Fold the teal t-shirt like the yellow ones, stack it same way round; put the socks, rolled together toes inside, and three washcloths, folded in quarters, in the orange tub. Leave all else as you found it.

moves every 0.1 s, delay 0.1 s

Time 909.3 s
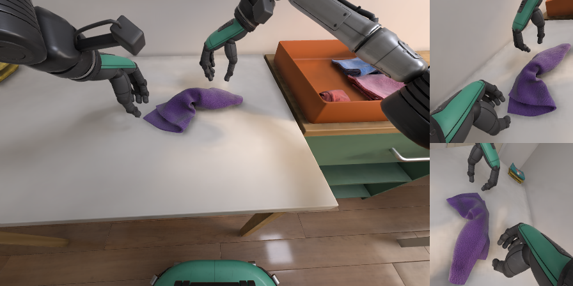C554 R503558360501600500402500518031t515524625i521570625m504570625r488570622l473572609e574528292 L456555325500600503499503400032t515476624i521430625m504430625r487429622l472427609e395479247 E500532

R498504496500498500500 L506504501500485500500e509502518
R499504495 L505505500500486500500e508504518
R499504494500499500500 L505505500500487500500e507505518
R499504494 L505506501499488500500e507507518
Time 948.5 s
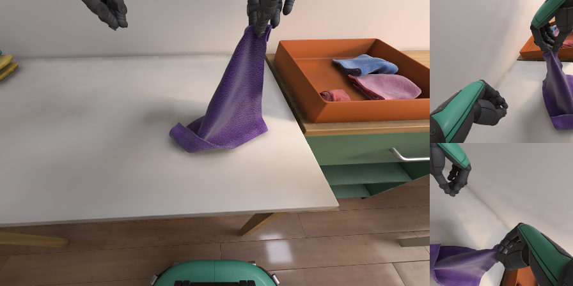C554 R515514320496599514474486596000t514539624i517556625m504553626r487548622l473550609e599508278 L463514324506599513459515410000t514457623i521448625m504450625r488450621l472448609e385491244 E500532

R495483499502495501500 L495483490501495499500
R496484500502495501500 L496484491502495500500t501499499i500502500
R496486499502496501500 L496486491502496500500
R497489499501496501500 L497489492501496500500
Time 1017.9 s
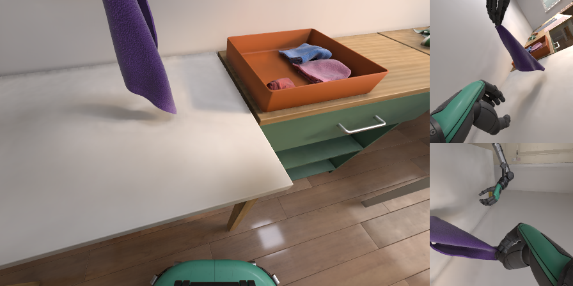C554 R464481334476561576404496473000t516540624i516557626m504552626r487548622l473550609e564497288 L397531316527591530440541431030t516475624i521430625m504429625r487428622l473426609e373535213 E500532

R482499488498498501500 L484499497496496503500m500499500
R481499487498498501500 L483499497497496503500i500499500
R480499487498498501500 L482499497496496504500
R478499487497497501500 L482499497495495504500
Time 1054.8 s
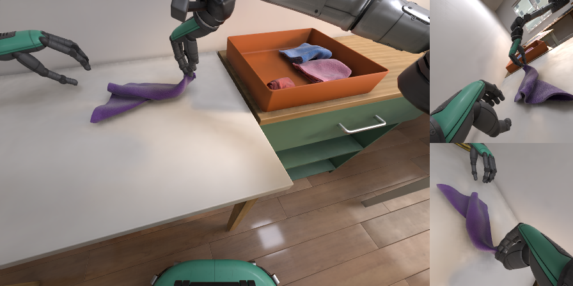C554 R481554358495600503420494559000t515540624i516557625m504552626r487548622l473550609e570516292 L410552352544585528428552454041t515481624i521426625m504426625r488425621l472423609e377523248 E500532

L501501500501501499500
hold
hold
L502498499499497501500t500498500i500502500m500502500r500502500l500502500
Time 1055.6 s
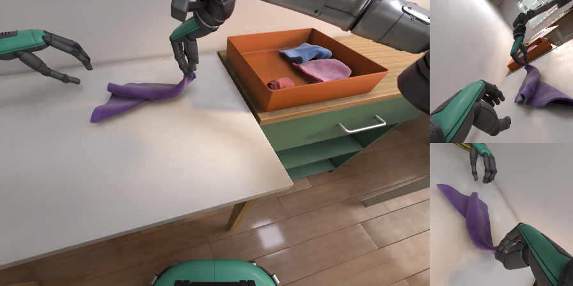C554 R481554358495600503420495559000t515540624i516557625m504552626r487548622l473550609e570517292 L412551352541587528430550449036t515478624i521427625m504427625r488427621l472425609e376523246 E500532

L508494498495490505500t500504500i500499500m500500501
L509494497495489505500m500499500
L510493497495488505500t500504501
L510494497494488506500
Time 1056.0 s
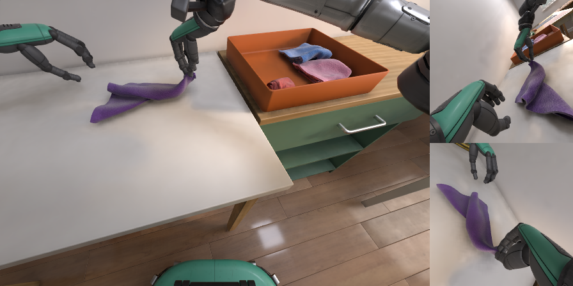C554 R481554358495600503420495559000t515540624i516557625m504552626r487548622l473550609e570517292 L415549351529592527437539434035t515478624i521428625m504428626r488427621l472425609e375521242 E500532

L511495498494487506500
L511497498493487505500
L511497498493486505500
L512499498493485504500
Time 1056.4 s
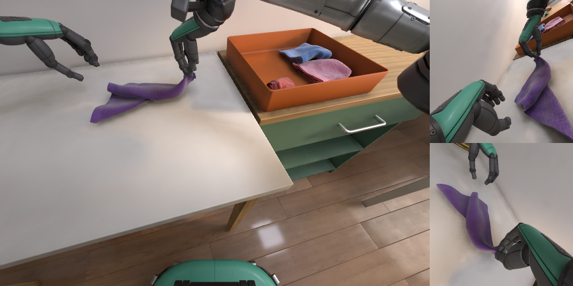C554 R481554358495600503420495559000t515540624i516557625m504552626r487548622l473550609e570517293 L418547350517596523446529421036t515479624i521427625m504427625r488427621l472425609e375519241 E500532

L512499498494485502500
L512500498494485502500
L513501498493485502500
L513501498493485501500
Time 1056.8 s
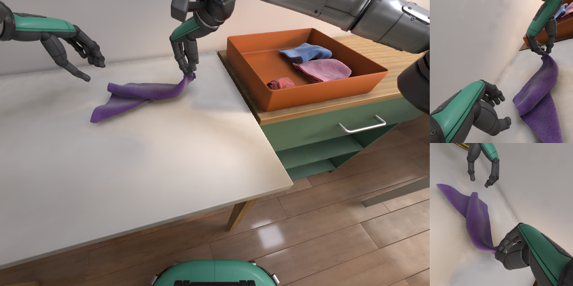C554 R481554358495600503420495559000t515540624i516557625m504552626r487548622l473550609e570517293 L423547349507599516467517407036t515479624i521427625m504427625r488427621l472425609e376516243 E500532

L512501498494485501500
L510501498494486502500
L509502498494487502500
L507503499495488501500
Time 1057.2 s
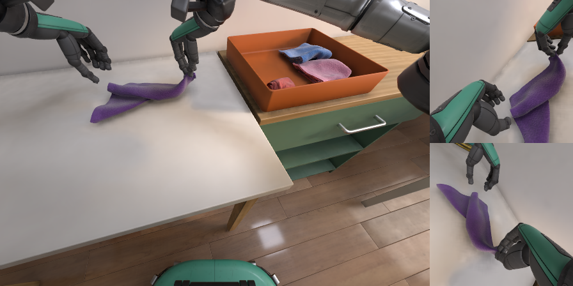C554 R481554358495600503420495559000t515540624i516557625m504552626r487548622l473550609e570517293 L428548348502600508488508401036t515479624i521427625m504427625r488427621l472425609e378512248 E500532

L506505499496490501500
L505511499496492501500
L504517499497495500500
L503520499498496500500
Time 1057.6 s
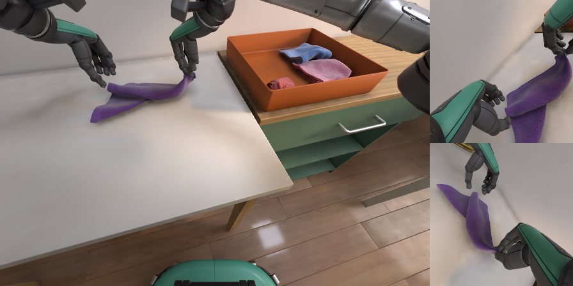C554 R481554358495600503420495559000t515540624i516557625m504552626r487548622l473550609e570516293 L430552348500600502502502400036t515479624i521427625m504427625r488427621l472425609e381508252 E500532

L502518499499497500500
L501511499499498500500
hold
hold
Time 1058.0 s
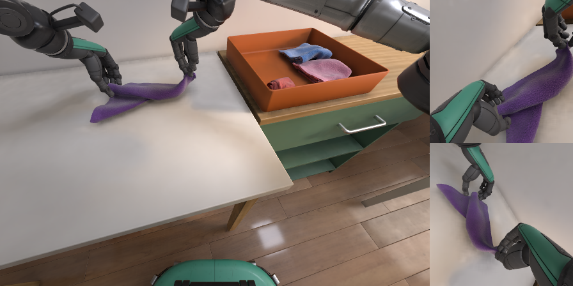C554 R481554358495600503420495559000t515540624i516557625m504552626r487548622l473550609e570517292 L431558347500600500506500400036t515479624i521427625m504427625r488427621l472425609e381509253 E500532

hold
Lt500494500i500504500m500505500r500505500l500504500
hold
Li500504500m500505500l500504500
Lt500495500i500504500m500505500r500505500l500505500
Lt500496500i500504500m500505500l500505500
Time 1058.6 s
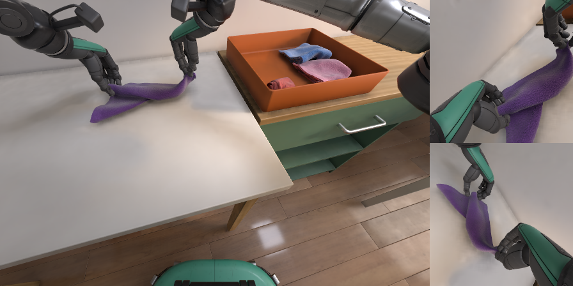C554 R481554358495600503420495559000t515540624i516557625m504552626r487548622l473550609e570517292 L431558347500600500506500400028t515474624i521431625m504432625r488431621l472428609e382509254 E500532

Lt500496500i500504500m500505500r500505500l500505500
Lt500496500i500504500m500505500r500505500l500506500
Lt500496500i500504500m500505500r500505500l500506500
Lt500496500i500504500m500505500r500505500l500506500
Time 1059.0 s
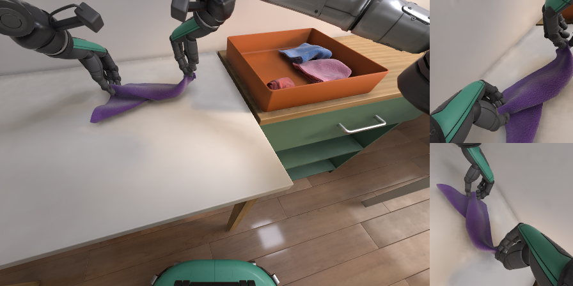C554 R481554358495600503420495559000t515540624i516557625m504552626r487548622l473550609e570517292 L431558347500600500506500400017t515469625i521436625m504438625r488437621l472435609e381509254 E500532

Lt500495500i500504500m500505500r500505500l501506500
Lt499495500i500504500m500505500r500505500l501506500
Lt499495500i500505500m500505500r500505500l500506500
Lt500494500i500505500m500506500r500505500l500506500
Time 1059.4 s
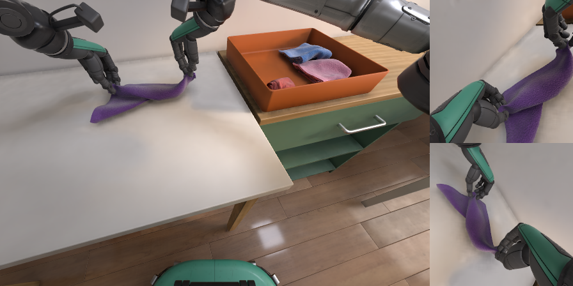C554 R481554358495600503420495559000t515540624i516557625m504552626r487548622l473550609e570517292 L431558347500600500506500400007t515464625i521440625m504444626r488443622l473443610e381509254 E500532

Lt500493499i500506500m500506499r500505500l500506500
Lt500491499i500506500m500507499r500505500l500505500
Lt500495498i500507499m500506498r500505500
Lt500495498i500508498m501503498
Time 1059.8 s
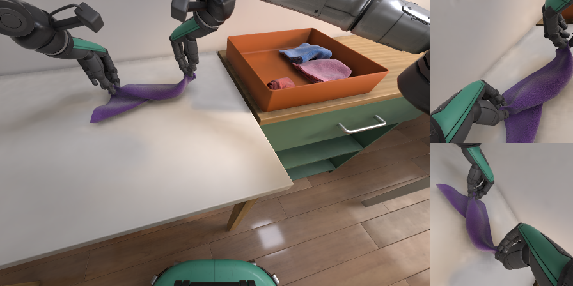C554 R481554358495600503420495559000t515540624i516557625m504552626r487548622l473550609e570517292 L431558347500600500506500400004t515464626i521444627m503446627r488449622l472450610e381509254 E500532

Lt500491498i500505499m501504498
Lt502478493i499510496m501507497
Lt503465486i498516493m501511495
Lt505457479i497521490m501513493
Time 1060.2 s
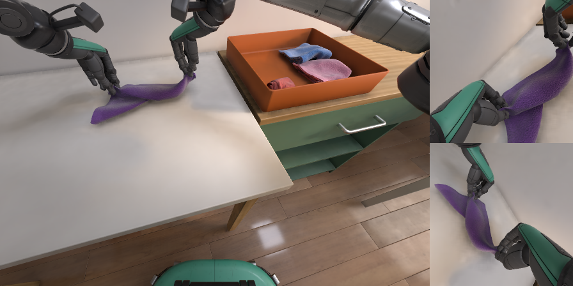C554 R481554358495600503420495559000t515540624i516557625m504552626r487548622l473550609e570517293 L431558347500600500506500400003t515465626i522447626m504447627r488453622l472451610e381509254 E500532

Lm501513493
Li496520490
hold
Li497521490
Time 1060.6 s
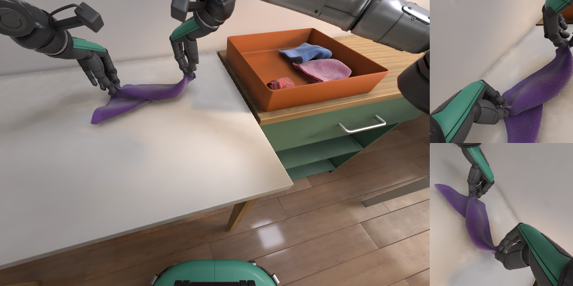C554 R481554358495600503420495559000t515540624i516557625m504552626r487548622l473550609e570517293 L431558347500600500506500400000t515462626i523447626m503448626r488453622l472451610e381509254 E500532

hold
hold
hold
R500494499500501500500 L500495499i499522490
R500489498 L501491498501501500500
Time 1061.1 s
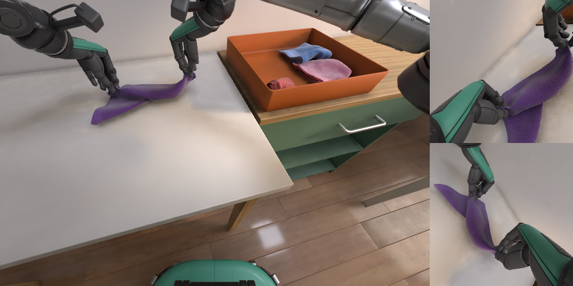C554 R481554358495600503420495559000t515540624i516557625m504552626r487548622l473550609e570516292 L431558347500600500506500400000t514462626i520446626m503448626r488453622l472451610e381509254 E500532

R500486497500501500500 L501488497
R499485497501502500500 L501487496501501500500
R499483496501502500500 L501485496502501500500
R500482495500502500500 L501485495502501500500
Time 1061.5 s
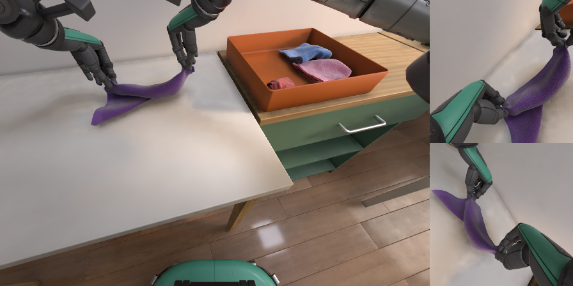C554 R481549357495600504421494561000t515540624i516557625m504552626r487548622l473550609e570514292 L431554346500600501505501400000t514462626i522446626m503448626r488453622l472451610e381508252 E500532

R500481495500502500500 L501484494
R500480495500502501500 L501483494501501500500
R500480494501502501500 L501482494502502500500
R500479493501503501500 L502482492502502500500
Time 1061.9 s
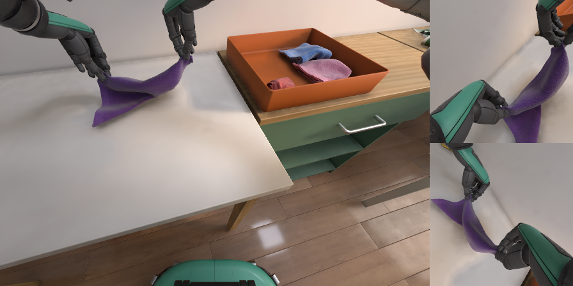C554 R481541355495600504423494563000t515540624i516557625m504552626r487548622l473550609e570511291 L432547344500600504504504400000t514462626i522446626m503448626r488453622l472451610e380507250 E500532

R500478492501503500500e503487495 L502482491502502500500
R501478491501503501500e502485496 L501482490502502500500
R501478489501503501500 L502481489502502500500
R501479488501503501500 L502482487502502500500
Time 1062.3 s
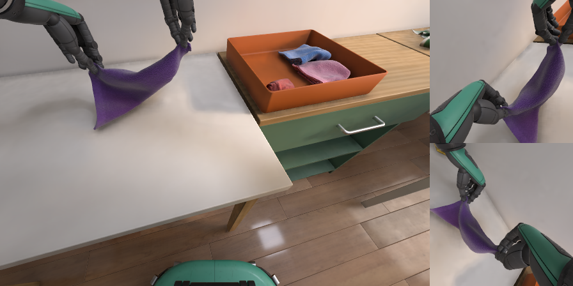C553 R481533353494600506426491566000t515540624i516557625m504552626r487548622l473550609e572506290 L432540341500600507500507400000t514461626i522446626m503448626r488453622l472451610e379507247 E500532

R501478488501503501500 L502482487502502500500
R502478488501503502500 L502482486503503500500
R502478486501502502500 L502482485
R502478486501502501500 L503482484502502500500
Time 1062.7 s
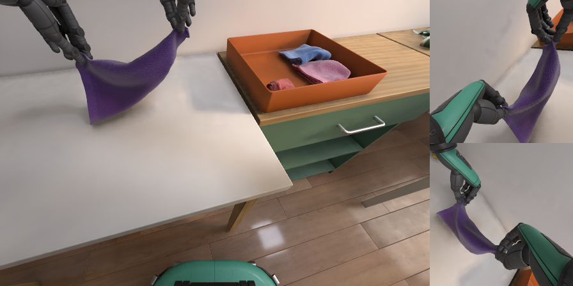C553 R482522347492599508429488570000t515540624i516557625m504553626r487548622l473550609e574502288 L433531335501599511497511401000t514461626i522446626m503448626r488453622l472451610e378508243 E500532

R501480486501503501500 L503482485502502500500
R501481486501503501500e505486492 L502484485502502500500
R501482486501502501500e506488492 L502484485501502500500
R502482486501501501500 L503485485501502500500
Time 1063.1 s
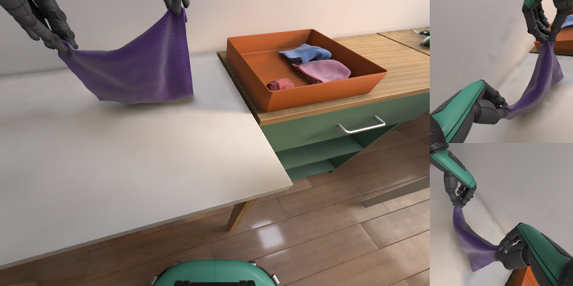C554 R482514341491599510432486572000t515540624i516557625m504553626r487548622l473550609e576497285 L434524328501599514494514401000t514461626i522446626m503448626r488453622l472451610e376508239 E500532

R502483486501502501500 L503486485501502500500
R502484486 L503486485501502500500
R501485486500501500500 L502488485
R502487487500501500500 L502489486501501500500
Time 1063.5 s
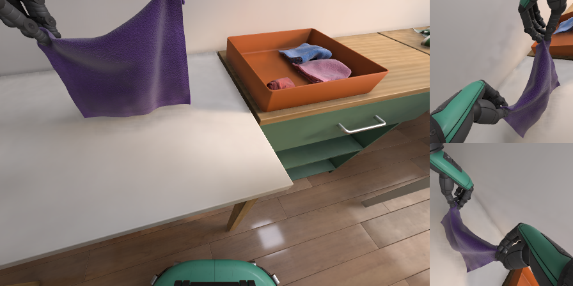C554 R483506335490599512434484573000t515540624i516557625m504553626r487548622l473550609e578493283 L435518322501599516491516402000t515461626i522446626m503448626r488453622l472451610e376509237 E500532

R502488488501501501500 L502490487501501500500
R502489488501501501500 L503490488500502500500
R502490489 L503491489
R501492491500501500500 L502493490500501500500
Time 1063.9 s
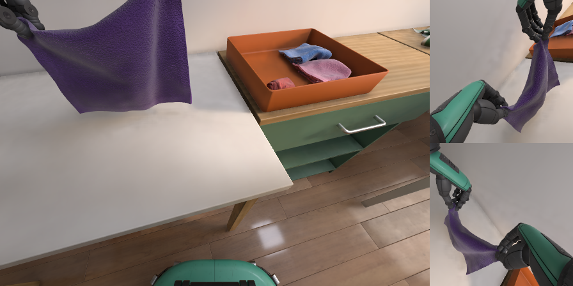C554 R484502330489599513435483574000t515540624i516557625m504553626r487548622l473550609e580491281 L436514316502599517489517402000t515461626i522446626m503448626r488453622l472451610e375509235 E500532

R500495495 L500496494
hold
hold
hold
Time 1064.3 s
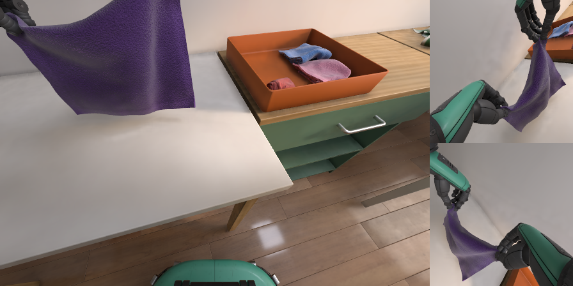C554 R484500328489599513436483575000t515540624i516557625m504553626r487548622l473550609e580490280 L436512314502599517489517402000t515461626i522446626m503448626r488453622l472451610e375510234 E500532

hold
hold
hold
hold
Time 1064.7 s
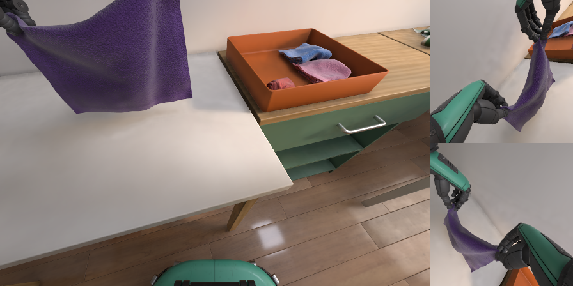C554 R484500328489599513436483575000t515540624i516557625m504553626r487548622l473550609e580490280 L436512314502599517489517402000t515461626i522446626m503448626r488453622l472451610e375510234 E500532

hold
hold
hold
hold
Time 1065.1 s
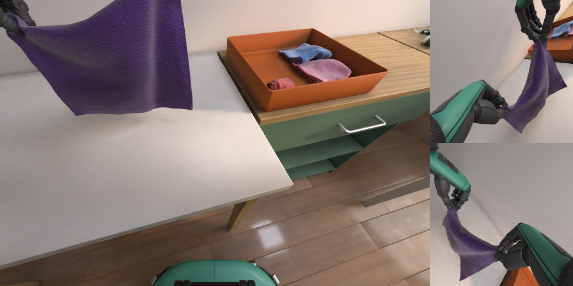C554 R484500328489599513436483575000t515540624i516557625m504553626r487548622l473550609e580490280 L436512314502599517489517402000t515461626i522446626m503448626r488453622l472451610e375510234 E500532

hold
L501499500501500500500
hold
hold
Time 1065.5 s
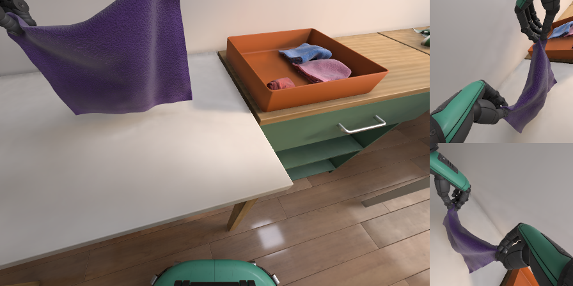C554 R484500328489599513436483575000t515540624i516557625m504553626r487548622l473550609e580490280 L437512315502598517489517402000t515461626i522446626m503448626r488453622l472451610e375510234 E500532

hold
hold
hold
hold
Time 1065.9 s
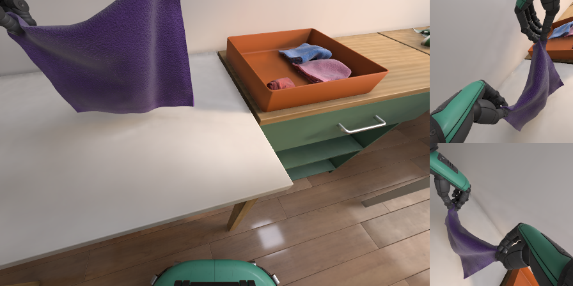C554 R484500328489599513436483575000t515540624i516557625m504553626r487548622l473550609e580490280 L437512315502598518489518402000t515461626i522446626m503448626r488453622l472451610e375510234 E500532

hold
hold
hold
hold
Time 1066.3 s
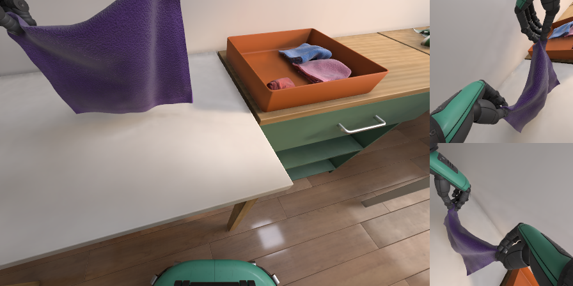C554 R484500328489599513436483575000t515540624i516557625m504553626r487548622l473550609e580490280 L437512315502598518489518402000t515461626i522446626m503448626r488453622l472451610e375510234 E500532

hold
hold
hold
hold
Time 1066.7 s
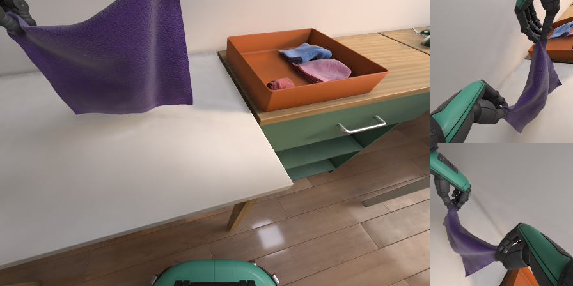C554 R484500328489599513436483575000t515540624i516557625m504553626r487548622l473550609e580490280 L437512315502598518489518402000t515461626i522446626m503448626r488453622l472451610e375510234 E500532

hold
hold
hold
hold
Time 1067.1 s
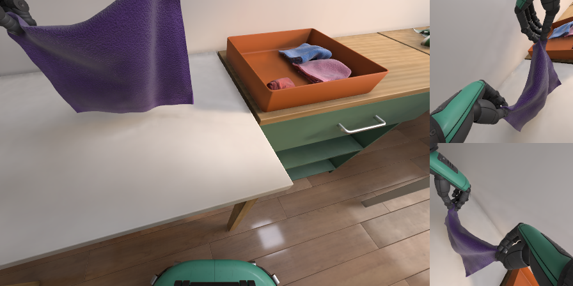C554 R484500328489599513436483575000t515540624i516557625m504553626r487548622l473550609e580490280 L437512315502598518489518402000t515461626i522446626m503448626r488453622l472451610e375510234 E500532

hold
hold
hold
hold
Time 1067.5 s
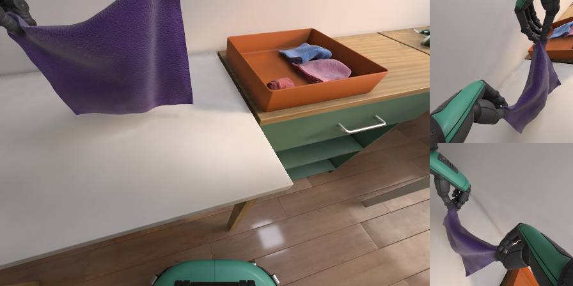C554 R484500328489599513436483575000t515540624i516557625m504553626r487548622l473550609e580490280 L437512315502598518489518402000t515461626i522446626m503448626r488453622l472451610e375510234 E500532

hold
hold
hold
hold
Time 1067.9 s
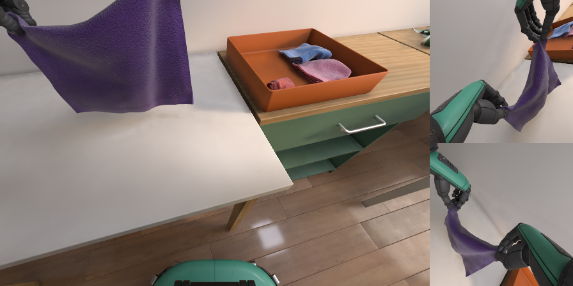C554 R484500328489599513436483575000t515540624i516557625m504553626r487548622l473550609e580490280 L437512315502598518489518402000t515461626i522446626m503448626r488453622l472451610e375510234 E500532

hold
hold
hold
hold
